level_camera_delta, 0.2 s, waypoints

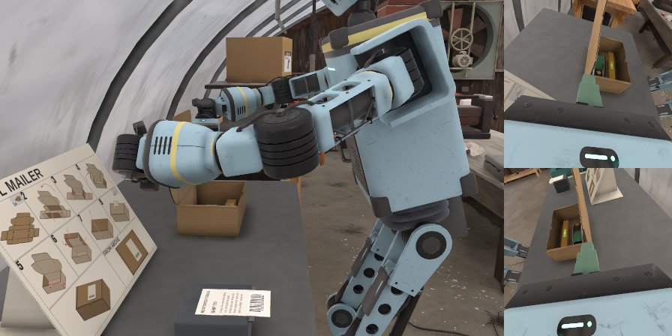R -178 263 1417, -6 45 -89, -100 0 6, 0. L -212 265 989, 8 45 89, 100 -1 -8, 0. Base. Camera 446, 0 24 97, 100 0 0

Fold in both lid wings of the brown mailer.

R499500495 L502500506500500500500 B500500500
